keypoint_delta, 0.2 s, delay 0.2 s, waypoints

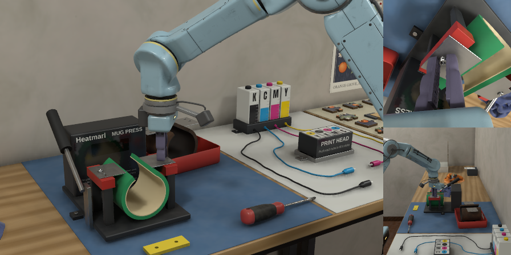R -59 372 977, -1 100 0, -13 0 -99, 10. Camera 497, 0 31 95, 100 0 0

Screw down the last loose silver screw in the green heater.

R499500501507500487493500513
